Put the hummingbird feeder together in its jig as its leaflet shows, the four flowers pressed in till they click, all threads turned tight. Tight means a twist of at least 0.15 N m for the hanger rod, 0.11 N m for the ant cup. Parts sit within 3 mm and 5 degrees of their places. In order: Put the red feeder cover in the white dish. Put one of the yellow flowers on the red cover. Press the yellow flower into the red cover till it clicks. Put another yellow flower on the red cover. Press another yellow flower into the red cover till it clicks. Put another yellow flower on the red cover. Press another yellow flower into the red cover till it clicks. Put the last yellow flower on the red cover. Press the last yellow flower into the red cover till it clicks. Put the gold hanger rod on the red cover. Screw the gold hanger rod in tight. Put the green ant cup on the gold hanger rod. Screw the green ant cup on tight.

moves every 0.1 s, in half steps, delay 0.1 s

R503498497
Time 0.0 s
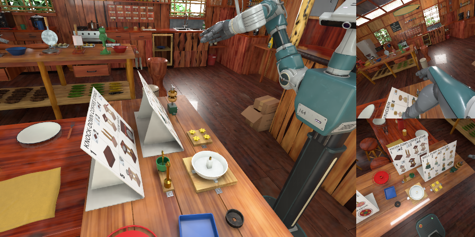C533 R527533469417555510510497599096t515488623i521606624m504606625r487607622l472604602e611504504

B502503500
B508512501
B516525503
B524537505
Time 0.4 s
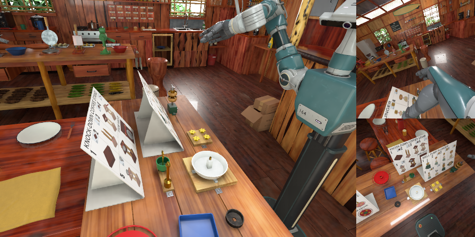C533 R526533464417555509510498600096t515488623i521606624m504606625r487607622l472604602e609503498

R498500487 B529545506
B532549506
B532550506
B531548505
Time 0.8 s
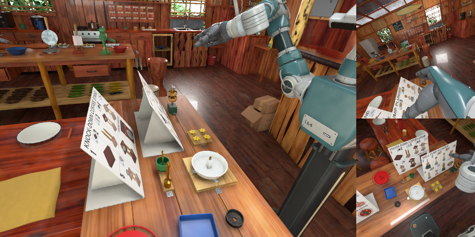C533 R518533440417555508508497600096t515488623i521606624m504606625r487607622l472604602e602503480

B528542504
B522534504
B515523503
B507511501
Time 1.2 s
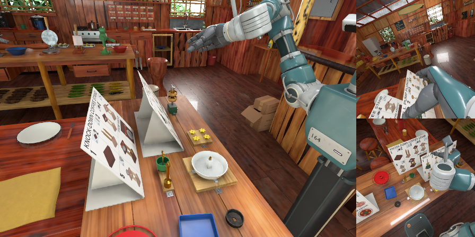C533 R511533418417555507507497600096t515488623i521606624m504606625r487607622l472604602e594504459

hold
hold
hold
hold
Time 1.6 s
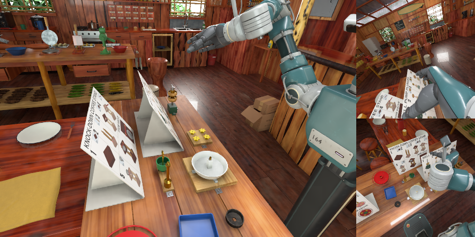C533 R511533418417555507507498600096t515488623i521606624m504606625r487607622l472604602e594504456

hold
hold
hold
hold
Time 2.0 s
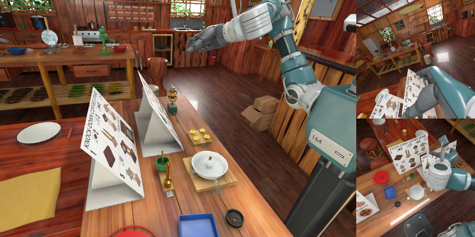C533 R511533417417555507507497600096t515488623i521606624m504606625r487607622l472604602e593504455

hold
Ri499500500m500490500r500497501
Ri497500500m500466493r500476499l501488505
Ri495500500m501445471r501442481l505457504
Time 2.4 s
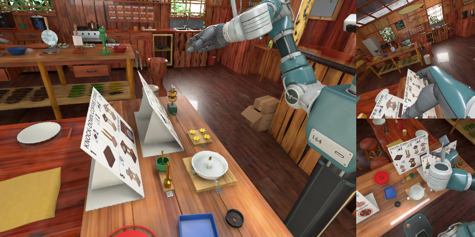C533 R511533417417555507507497600096t515488623i521606624m504600625r487605622l472604602e593504456

Ri495500500m502451457r502440455l507437481
Rm501473461r502462451l505450456
Rr501489467l503477458
Rm501498493r501499488l501498477
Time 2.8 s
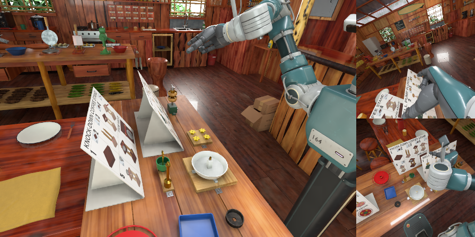C533 R511533417417555507507497600072t515488623i515605624m506544581r489540576l478538575e593504455

Rm501500495l500502493
Rr501500498l500501496
Rm500500497r500500498
Rr500500496
Rl500500499
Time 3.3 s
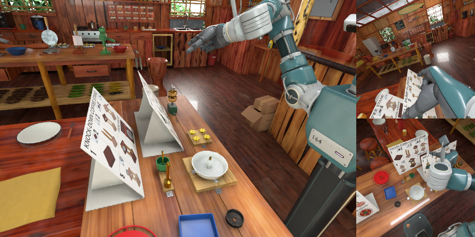C533 R511533417417555507507497600072t515488623i515605624m506544575r490540569l478539561e593504455

hold
hold
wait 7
R503498503
R504498512500502500500
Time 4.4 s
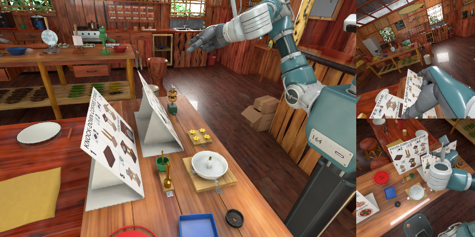C533 R511533417417555507507497600072t515488623i515605624m506544574r490540566l478539560e593504455

R507498523500504500500e513506517
R509500535499504497500e520508522
R511500544499504497500e526514530
R512502553499506497500e528518535
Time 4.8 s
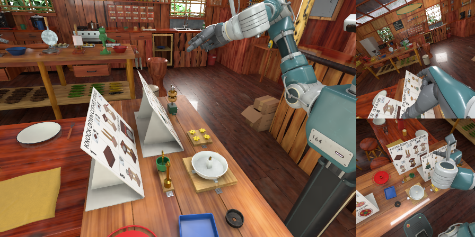C533 R512533424418556508509498600072t515488623i515605624m506544574r490540566l478539560e596505458

R513506561497506497500e532522538
R516510566495506496500e535528541
R517518569496506494500e536534544
R519524570494506492500e535540546
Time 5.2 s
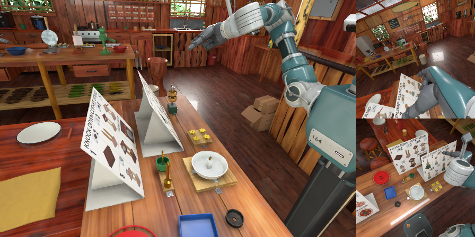C533 R514536438419558510513501599072t515488623i515605624m506544574r490540566l478539560e603509466

R520532568492504491500e535546547
R519540563491500491500e534554549
R518550559491498491500e530560548
R515558549489496488500e525566546
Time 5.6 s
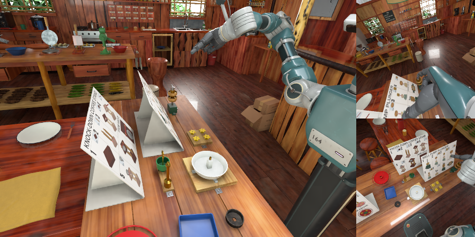C533 R518544452424564507514506599072t515488623i515605624m506544574r490540566l478539560e610519476

R511564535487492487500
R506570521487486487500
R502574507490482486500e503580535
R497574491490480486500e490578528
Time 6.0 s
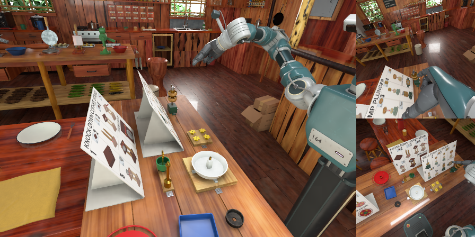C533 R520559459430571494506514599072t515488623i515605624m506544574r490540566l478539560e615534485

R492572474489476488500e486576523
R489568458491470489500e479576518
R487562443495466490500e474570515
R485556432496464492500e466558506
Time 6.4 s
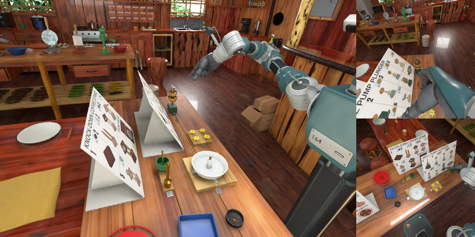C533 R518575452440576475488522597072t515488623i515605624m506544574r490540566l478539560e612551491

R486548423497464495500e460550499
R488538416501462496500e458544499
R489530412503460497500e456532494
R494524411505460497500e454524491
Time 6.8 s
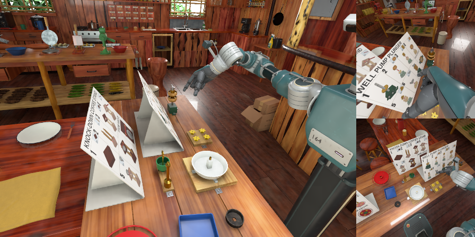C533 R515585434452578460462523589072t515488623i515605624m506544574r490540566l478539560e602563491

R498518413508460501500
R501510416509460503500
R505508422509464503500e459508484
R508504427511466504500
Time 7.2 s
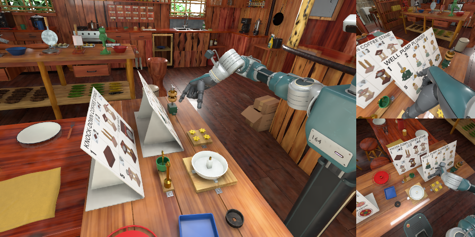C533 R515589416466581452437518575072t515488623i515605624m506544574r490540566l478539560e591568488

R510502434513468506500
R511500442513472506500
R510498451513476506500
R510498459511478506500
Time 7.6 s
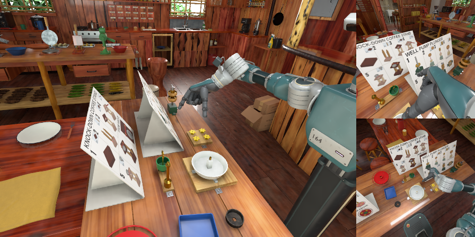C533 R517589402473584453421509561072t515488623i515605624m506544574r490540566l478539560e581571483

R510498465511482504500
R509498473509484503500
R507498479507488504500
R507498485505492504500
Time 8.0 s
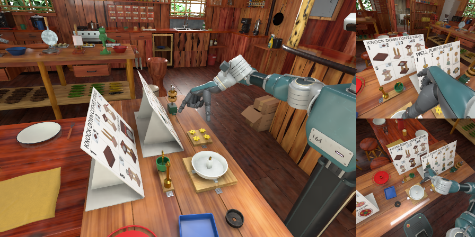C533 R518589396477587456413502550072t515488623i515605624m506544574r490540566l478539560e575572480

Re507470504
R504500495
hold
hold
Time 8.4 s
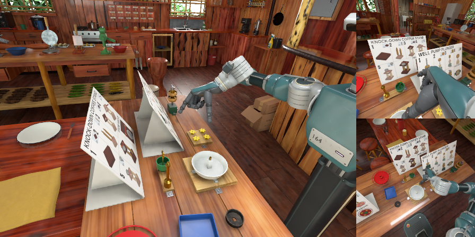C533 R518589394477587457412500548072t515488623i515605624m506544574r490540566l478539560e574573479

R503498499
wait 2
R505498497
R505496497
hold
Re532420519
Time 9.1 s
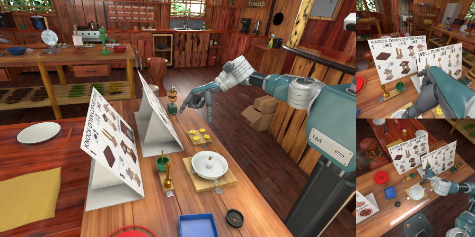C533 R519589394477587457412500548072t515488623i515605624m506544574r490540566l478539560e574573479

hold
R503498503
hold
hold
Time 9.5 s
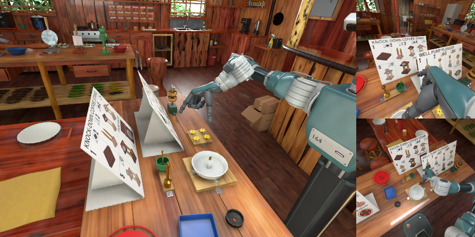C533 R519589394476587457412500548072t515488623i515605624m506544574r490540566l478539560e576563480

hold
hold
hold
hold
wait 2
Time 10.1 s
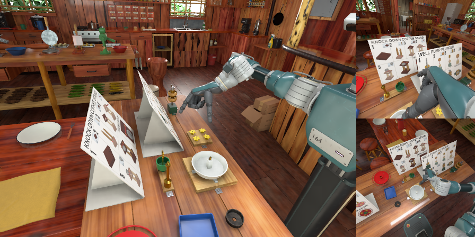C533 R519589394477587457412500548072t515488623i515605624m506544574r490540566l478539560e577563481

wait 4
R501500496i500498501
R494504481t500506502i500488502
R484510461t500511501i500483501
R472516438t500511501
R465518423t500511500i500490500
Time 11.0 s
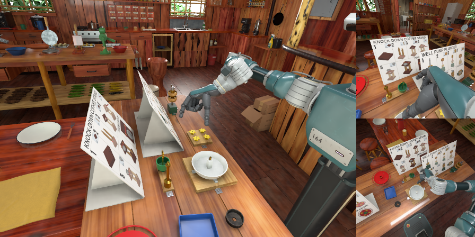C533 R516591389477587457412500548056t515496625i515591625m506544574r490540566l478539560e572562478

R460522413500500500500t500511500i500494500e427488434
R457524408t500512500i500494500
R455522407t500504500i500494500
R456524405t500516499i501481498m500500498r500501498l501500498
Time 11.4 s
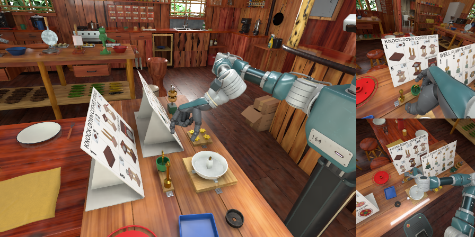C533 R506596370477588457412500548039t515509625i515583625m506544574r490540566l478539560e556560462

R456524405t500502500i500499500m500500501r500501500l501500500
R456524405t500509499i500495499m500500499l501500500
R455524407498500499500t500496500i499510501m500500501r500500501l500500501
R455524407
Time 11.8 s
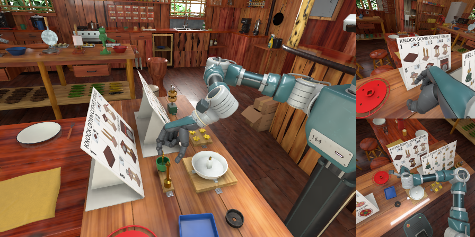C533 R495601350477588458412500548027t515517624i515575625m506544574r490541566l479539559e543561443

R455524407
R456524405
R455524407t500499500
R455524407
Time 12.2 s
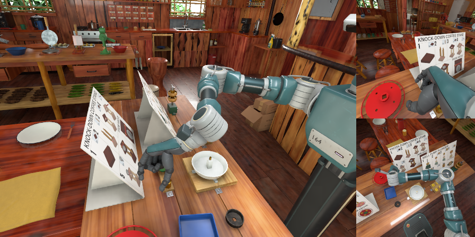C533 R485607330478588457412501548034t515513624i515581626m506544574r490540566l479539560e537563422

R455528409
R458530412
R465540427
R474550445499502502500
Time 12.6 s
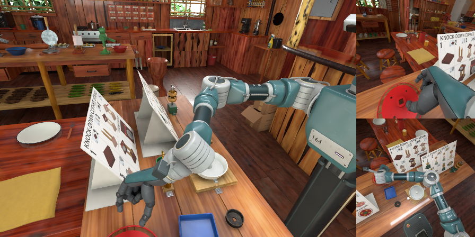C533 R475613311478588457412501548035t515513624i515581626m506544574r490540566l479539560e536567401

R485560468
R492566485
R497560495
R501546498
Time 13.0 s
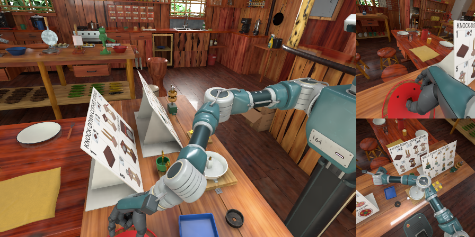C533 R472628304477587457412500548035t515513624i515581626m506544574r490540566l479539560e538576389

R502524501
R504508501
hold
hold
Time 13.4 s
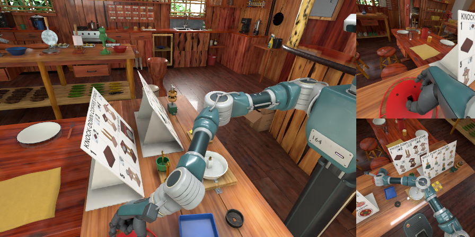C533 R472631304477587457412500548035t515513624i515581626m506544574r490540566l479539560e538577389

R503498499
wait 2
R506514494
R510532489
R510542489
R506542494
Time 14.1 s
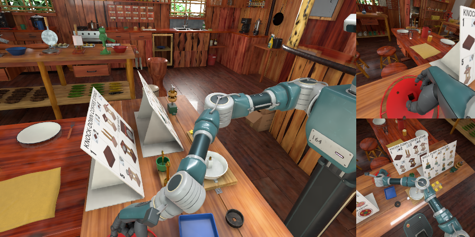C533 R473636303477587457412500548035t515513624i515581626m506544574r490540566l479539560e539580387

R506538496
R505528497
R504516499
R502504501
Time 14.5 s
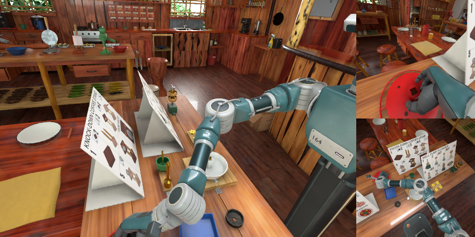C533 R473643302477587457412500548035t515513624i515581626m506544574r490540566l479539560e540583386

hold
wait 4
Rt500505500i500495500
hold
Rt500505500i500495500
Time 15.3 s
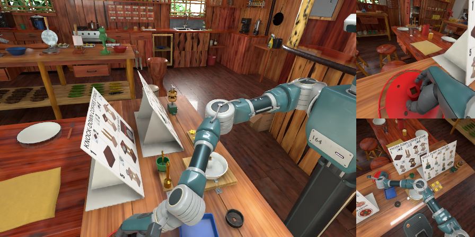C533 R473644302477587457412500548032t515515624i515579626m506544574r490540566l479539560e540584386

Rt500504500i501494500
Rt500504500i500494500
Rt500504500i500494500
Rt500504500i500494500
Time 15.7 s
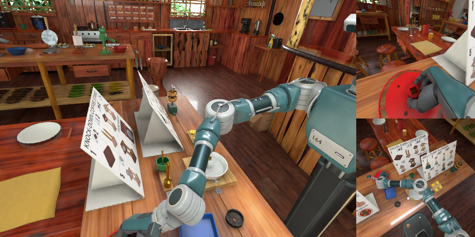C533 R473644302477587457412500548023t515520624i515572626m506544574r490540566l479539560e540584386

Rt500499500i500494500
Rt500512498i501487497m500500499r500500499l500500499
Rt502525493i504476492m500500497r500500497l500500497
Rt503537487i505468486l501500497
Rm500500497r500500497
R504488499t503536487i503467485m500500497r500500497l501501497
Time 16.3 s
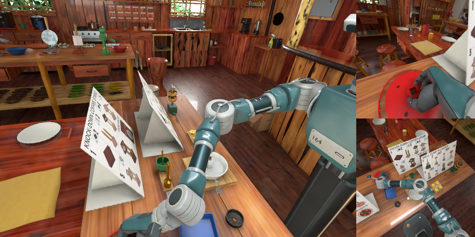C533 R473644302477587457412500548019t515522624i519568626m506544571r490540563l479539557e540584385

R504472499t504535488i501466485m500500497
R504456499t506534488m500500497r500500497
R504446501t508535487m500500497r500500497l500500498
R509436511500496500500
